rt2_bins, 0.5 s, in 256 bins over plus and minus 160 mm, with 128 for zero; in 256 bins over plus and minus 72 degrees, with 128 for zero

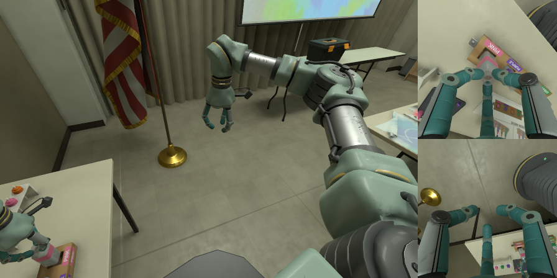R 532 -352 353, 0 0 -100, -54 84 0, 35, tips 0 -26 146, 22 13 146, -22 13 146. L 534 278 149, -1 0 -100, -53 -85 0, 16, tips 0 17 145, 14 -8 145, -13 -7 145. Base. Camera 100 -45 731, 66 -40 -64, -52 -86 0

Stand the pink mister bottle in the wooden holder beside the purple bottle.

0 128 128 128 128 128 128 191 128 128 128 128 128 128 128 128 128 128 128 102 128 128 130 252 128 128 128 128 128 128 128 128 128 128 128 128
